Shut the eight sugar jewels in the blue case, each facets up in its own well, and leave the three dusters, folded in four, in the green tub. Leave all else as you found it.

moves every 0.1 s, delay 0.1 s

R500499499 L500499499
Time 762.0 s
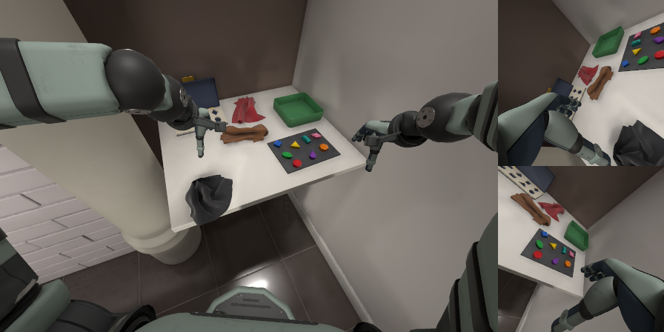C551 R571587332501600500506500600081t513490603i518589604m503590605r489590602e534508259 L470587341500600500494500400080t513510603i518411604m503411605r489410602e417518278 E504551

L498500496500501500500
L494501492500504500500
L488502487500507500500
L483504483500508500500
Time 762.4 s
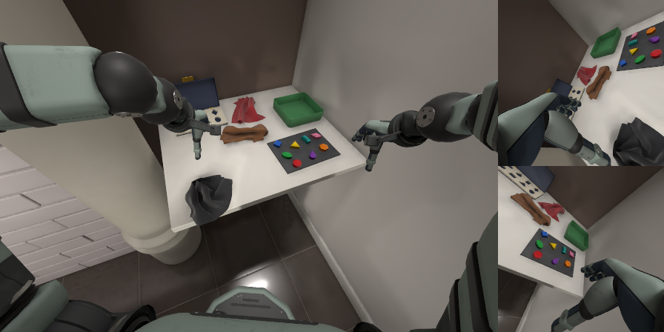C551 R570587332501600500506500600081t513490603i518589604m503590605r489590602e534508259 L468587339500600500490500401080t513510603i518411604m503411605r489410602e415519276 E504551

L478505478500511500500
L475506474500514500500e457524481
L473506471500515500500e452536482
R500500499 L472507471500516500500e454545482
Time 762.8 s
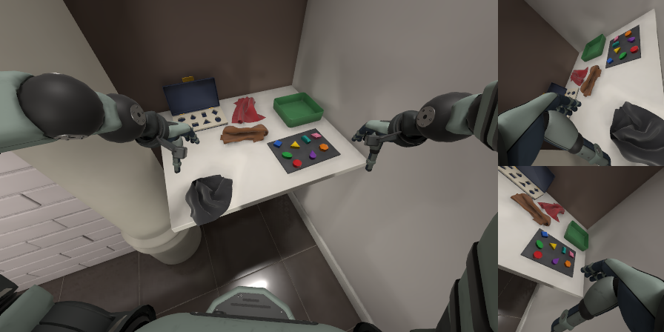C551 R570587333501600500506500600081t513490603i518589604m503590605r489590602e534508259 L459590330500600500472500404080t513510603i518411604m503411605r489410602e400526269 E504551

L472507471500516500500e458550481
L472506471500516500500e465551479
L472507470500515500500e472550475
L473507471500515501500e479549477
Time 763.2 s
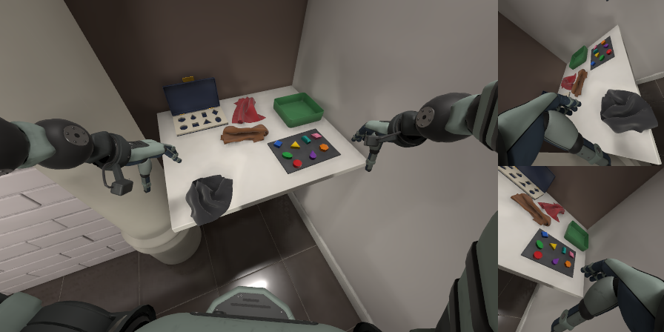C551 R571587333501600500506500600081t513490603i518589604m503590605r489590602e535508259 L446593317500600500450501413080t513510603i518411604m503411605r489410602e381548260 E504551

L474506471500516501500e485547478
L474506471499516500500
L480505477499512500500
Re500500502 L488503486499507500500e498513488
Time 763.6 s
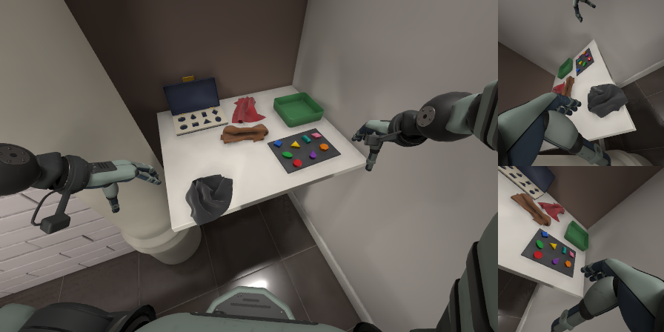C551 R571587333501600500506500600081t513490603i518589604m503590605r489590602e535508259 L434596305501600501431501427080t513510603i518411604m503410605r489410602e374569249 E504551

L492501491500505501500e499502487
L492501491499504501500e499501486
L492501491500504501500e499503488
L494501492500504500500e499504491
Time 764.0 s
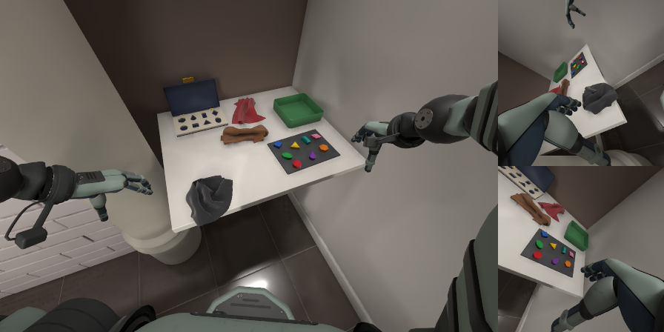C551 R571588333501600500506500600081t513490603i518589604m503590605r489590602e535508260 L430598301500600500426500432080t513510603i518411604m503410605r489410602e373574244 E504551

L494501493500503500500e500504493
L494501492500503500500e500503490
L492501490500505500500e500501485
L487503485500508501500e501500479
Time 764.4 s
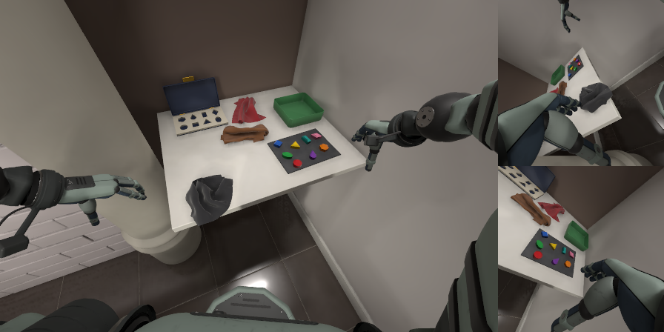C551 R571587333501600500506500600081t513490603i518589604m503590605r489590602e535508259 L427598298501600500423500437080t513510603i518411604m503410605r489410602e373576240 E504551

L485503483500509501500e500500479
L488502486500507500500e502499482
L492501491500505500500e501498488
L497500495
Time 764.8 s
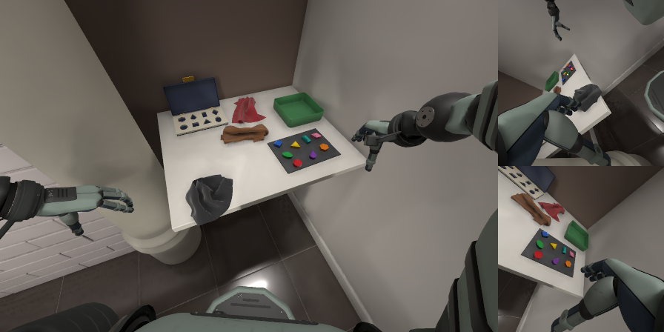C551 R571587333501600500506500600081t513490603i518589604m503590605r489590602e535508260 L421599292500600500416500446080t513510603i518411604m503410605r489410602e373575231 E504551

hold
hold
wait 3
L502500499
hold
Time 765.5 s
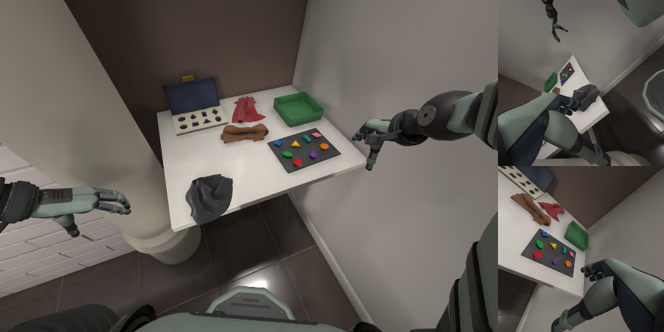C551 R571587333501600500506500600081t513490603i518589604m503590605r489590602e535508259 L420599291500600500415500447080t513510603i518411604m503410605r489410602e373574229 E504551

L501499498
hold
L501499499
hold
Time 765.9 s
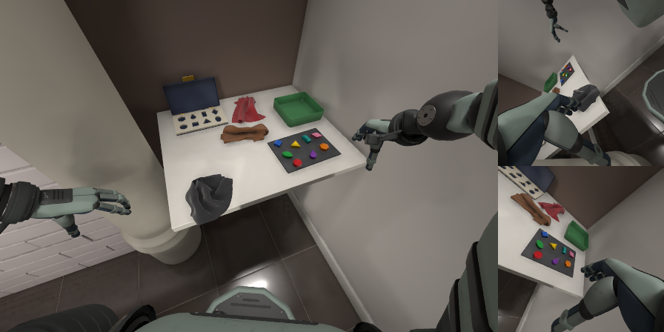C551 R571587333501600500506500600081t513490603i518589604m503590605r489590602e535508259 L421599291500600500415500447080t513510603i518411604m503410605r489410602e373574229 E504551

Re507495497
Re513491493
Re513493492
hold
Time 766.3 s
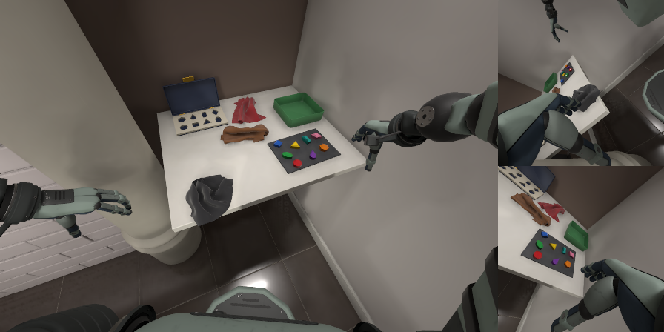C551 R571587333501600500506500600081t513490603i518589604m503590605r489590602e538507258 L421599291500600500415500447080t513510603i518411604m503410605r489410602e374575229 E504551

hold
hold
hold
hold
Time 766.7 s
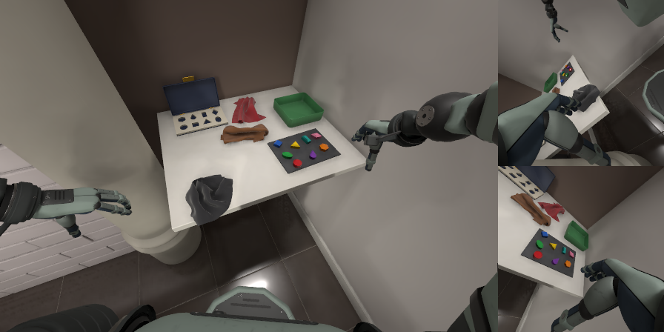C551 R571587333501600500506500600081t513490603i518589604m503590605r489590602e539506256 L421599291500600500415500447080t513510603i518411604m503410605r489410602e374575229 E504551

hold
B503501505
B508503516
B515505528
B521506539
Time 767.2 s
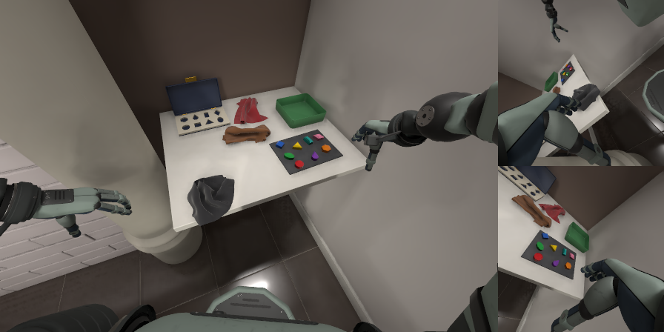C551 R570587333500600500506500600081t513490603i518589604m503590605r489590602e539506258 L420599292500600500415500447080t513510603i518411604m503410605r489410602e373575230 E504551

B526508550
B530511559
B534513565
B536513570
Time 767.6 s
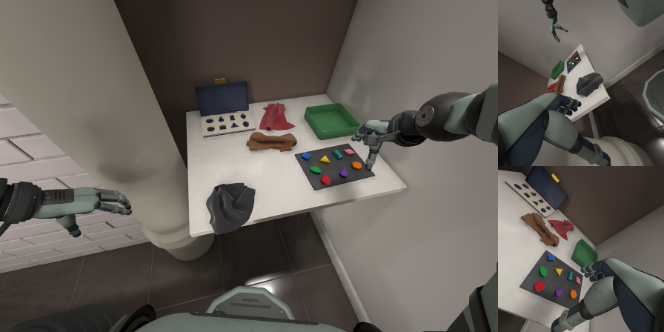C551 R570587333500600500506500600081t513490603i518589604m503590605r489590602e538506257 L420599292500600500415500447080t513510603i518411604m503410605r489410602e373575229 E504551

B538514575
B539515577
B539515576
B537513572
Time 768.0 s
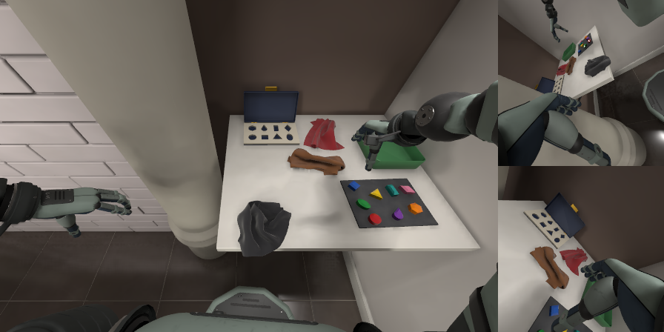C551 R570587333500600500506500600081t513490603i518589604m503590605r489590602e539506257 L420599291500600500415500447080t513510603i518411604m503410605r489410602e373575229 E504551

B534512567
B531511561
B528510553
B522508543
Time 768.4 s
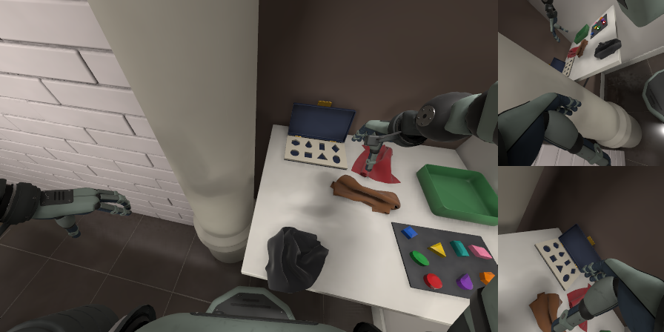C551 R571587332501600500506500600081t513490603i518589604m503590605r489590602e539506256 L421599291500600500415500447080t513510603i518411604m503410605r489410602e373575228 E504551

B517506532
B511503521
hold
hold
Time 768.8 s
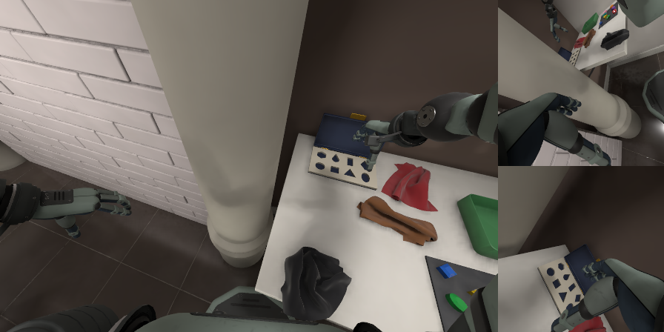C551 R571587332501600500506500600081t513490603i518589604m503590605r489590602e540506255 L421599291500600500415500447080t513510603i518411604m503410605r489410602e374575228 E504551

hold
hold
hold
hold
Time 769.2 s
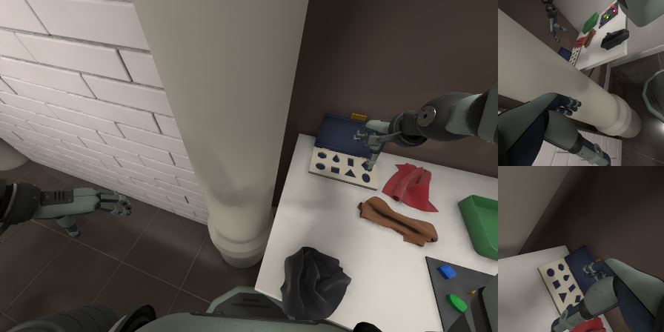C551 R571587333500600500506500600081t513490603i518589604m503590605r489590602e539506257 L421599291500600500415500447080t513510603i518411604m503410605r489410602e373575229 E504551

hold
hold
E499500
E485501
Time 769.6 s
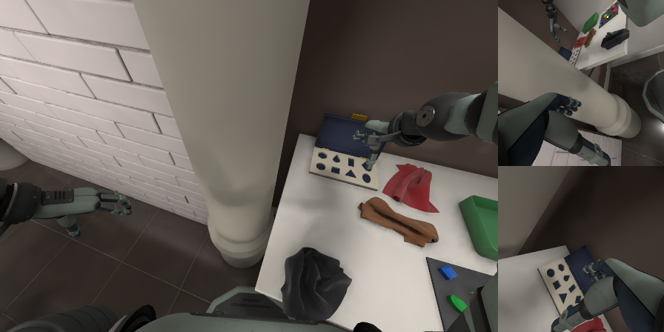C551 R571587333501600500506500600081t513490603i518589604m503590605r489590602e539506256 L421599291500600500415500447080t513510603i518411604m503410605r489410602e373575229 E504551

E458503
E424505
E394507
E376508
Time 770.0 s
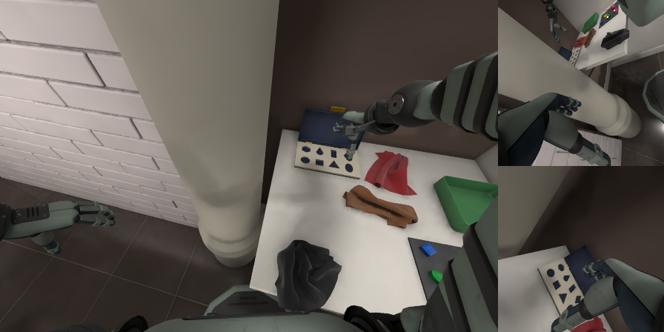C552 R555587342501600500492500600081t513490603i518589604m503590605r489590602e535506262 L413599279500600500424500435080t513510603i518411604m503410605r489410602e375574210 E495552

E373508
E385508
E413506
E449503
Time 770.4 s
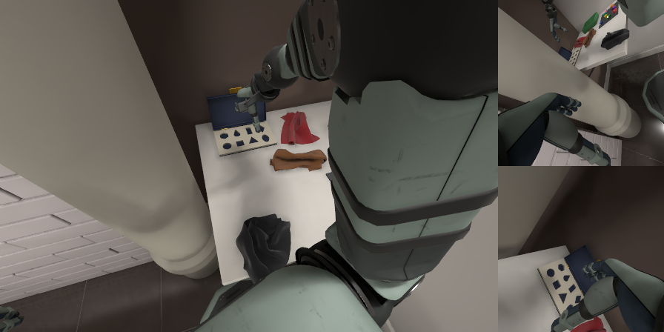C554 R491586356500600500442500581081t513490603i518589604m503590605r489590602e515505277 L401598229500600500468500405080t513510603i518411604m503410605r489410602e404574151 E464554

hold
hold
hold
hold
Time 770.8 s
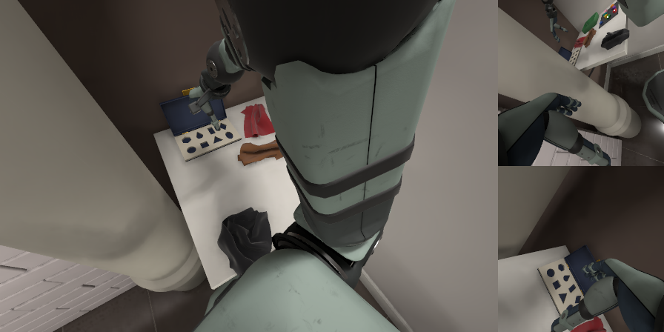C554 R470586353500600501429500570081t513490603i518589604m503590605r489590602e507505279 L403598212500600500485500401080t513510603i518411604m503410605r489410602e420574136 E454554

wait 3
Rr500498500
Ri501500500m501500500r500479500
Ri502500500r501454487
Rm502500500r502451465
Rr502469455
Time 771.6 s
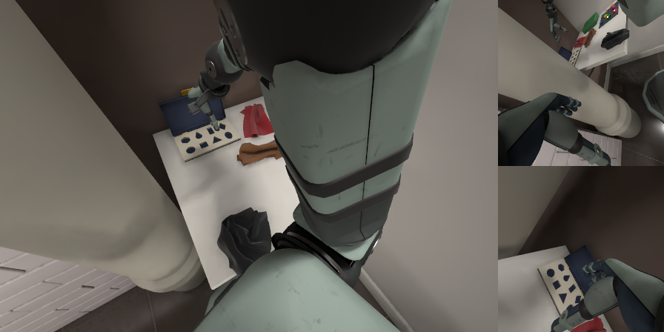C554 R469586353500600501428500570081t513490603i519589604m504590605r490565601e507505279 L403598212500600500485500401080t513510603i518411604m503410605r489410602e420574135 E454554

Rr501491471
Rr500499487
Rr500500496
R503500500t500502501i500495501m500498500
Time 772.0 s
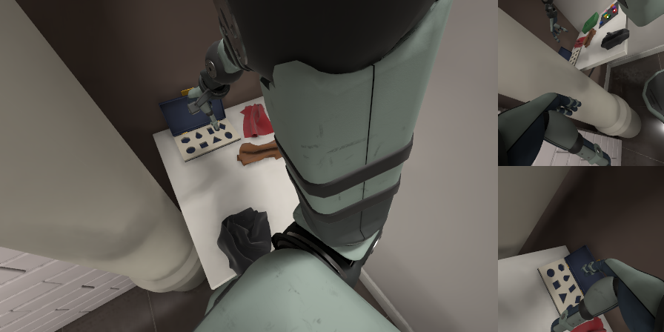C554 R469586353500600501428500570081t513489603i520589604m505590605r491534558e507505279 L403598212500600500485500401080t513510603i518411604m503410605r489410602e420574135 E454554

R508501500500499500500t500505501i500492501m500494500
R515502499500498500500t500508501i500490501m500491500
R523504499500496500500t500510501i500490500m500490500
R530505499500495500500t500511500i500490500m500490500
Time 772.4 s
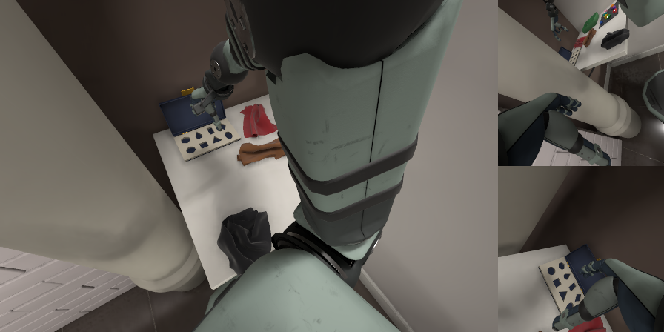C554 R472587352501600501427500569075t513495604i520580606m505584605r491534556e509504280 L403598212500600500485500401080t513510603i518411604m503410605r489410602e420574135 E454554

R538506499500494500500t500510500i500496500e518495509
R543506498500493501500t500503500i500497500m500495500e517497511
R544507498499493501500t500503500m500496500e514499513
R545508498499492500500t500507500i500497500r500500499e508501516
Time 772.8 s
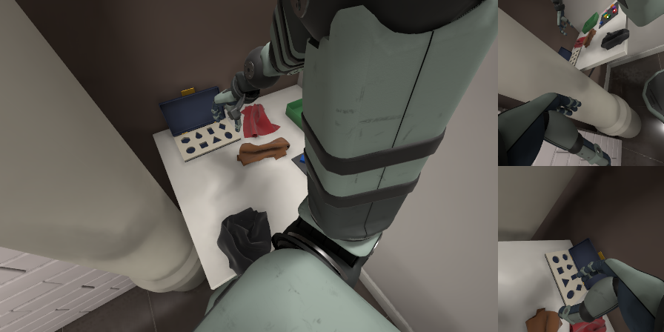C554 R487590352500600501421499562055t513506605i520572606m505574605r491534556e516503283 L403598212500600500485500401080t513510603i518411604m503410605r489410602e420574135 E454554

R544508498500492500500t500501500i500499500e503503519
R544508499500493500500t500502500i500499500m500498500e502504523
R545508499500493500500t500499500i500501500m500499500e502506528
R545508498500492500500e504508531
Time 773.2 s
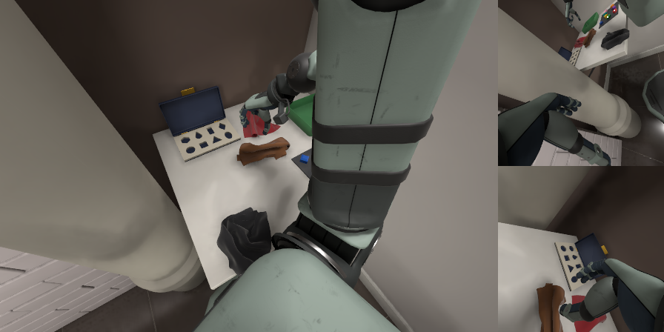C554 R507593351500600500415500552049t513509605i520570606m505571605r491534555e519503292 L403598212500600500485500401080t513510603i518411604m503410605r489410602e420574135 E454554

R544508498500493500500e509510532
R545507499500493500500e521508527
R545507499500492500500
R545508498499492500500
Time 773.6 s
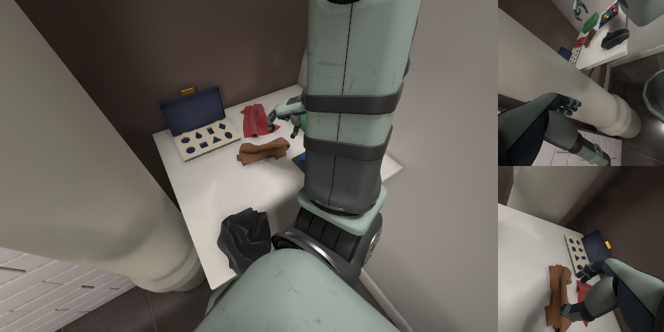C554 R526597350500600501409499542049t513509605i520571606m505570605r491534555e524507305 L403598212500600500485500401080t513510603i518411604m503410605r489410602e420574135 E454554

R543509496499492499500
R540511494500491499500
R537513491500490500500
R534514488500489500500
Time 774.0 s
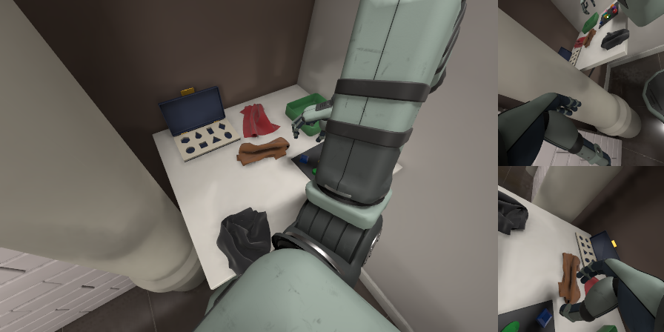C554 R544601348500600500405500530049t513509605i520571606m505570605r491534555e539510311 L403598212500600500485500401080t513510603i518411604m503410605r489410602e419574135 E454554

R532517485500487500500
R530519483500486500500
R528520481500485500500
R526520481500485499500
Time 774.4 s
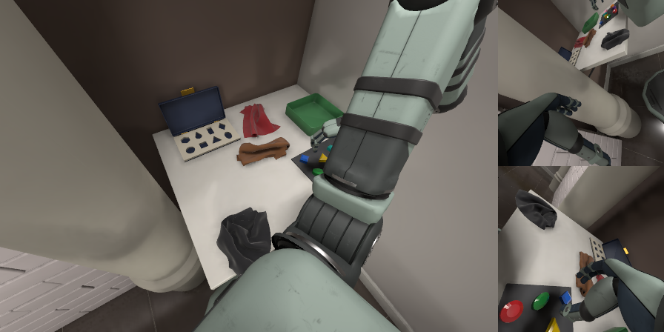C554 R559608342499600500401499511049t513509605i520571606m505570605r491534555e551516317 L403598212500600500485500401080t513510603i518411604m503410605r489410602e419574135 E454554

R522518484500487499500
R518514486500490500500
R514510489500493500500
R509507493500495500500
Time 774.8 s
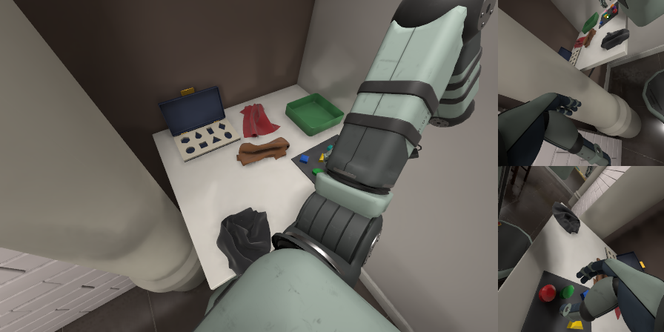C554 R568616335500600500400500491049t513509605i520571606m505570605r491534555e557523322 L403598212500600500485500401080t513510603i518411604m503410605r489410602e419574135 E454554

R505504496500497499500
hold
R500499499500500500500
hold
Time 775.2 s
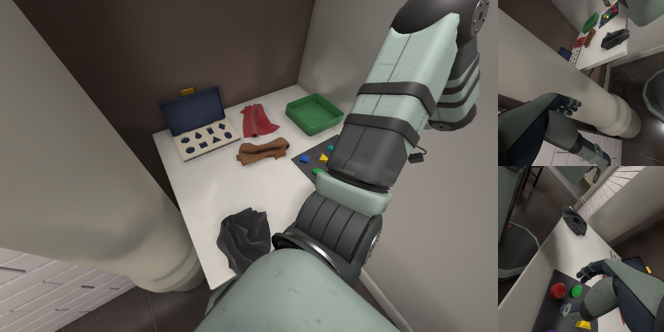C554 R571618333500600500401500486049t513509605i520571606m505570605r491534555e558525323 L403598212500600500485500401080t513510603i518411604m503410605r489410602e419574135 E454554

R500500500
R499502500
R499505499
R497508499
